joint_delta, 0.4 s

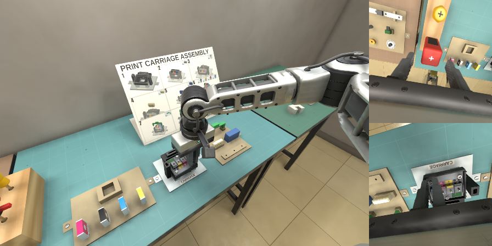R joints 91 40 -102 113 -94 79 -122, 390 -136 56, 0 -1 -100, -26 96 -1, 9. L joints 128 72 -107 116 -71 102 60, 355 315 248, 0 0 -100, 26 -97 0, 64. Torso joints 420. Base. Camera 121 -26 453, 73 -23 -65, -30 -95 0

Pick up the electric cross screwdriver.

R515503512506519516505505 L488506497510489488497500
